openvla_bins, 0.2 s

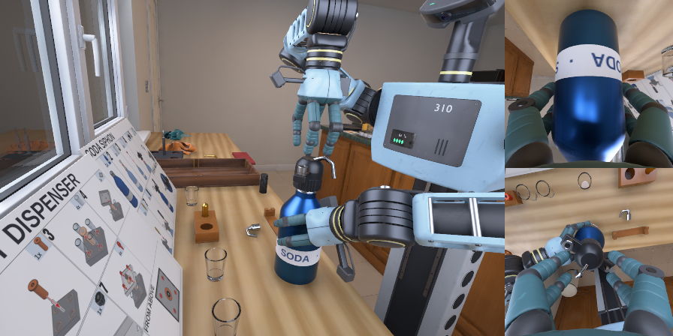R 114 -46 492, -7 95 31, -11 -31 94, 53, tips 18 -34 131, 19 35 131, -19 35 131, -19 -34 131. L 106 130 544, -33 28 90, -93 4 -36, 84, tips 19 49 131, 19 -51 132, -19 -51 132, -19 51 132. Base. Camera 1253, 7 -95 -31

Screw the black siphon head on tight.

128 128 128 134 51 103 121 128 128 128 128 128 128 128 128 128 128 128 128 128 128 128 128 128 128 158 128 128 128 128 128 128 128 128 128 128 128 128 128 128 128
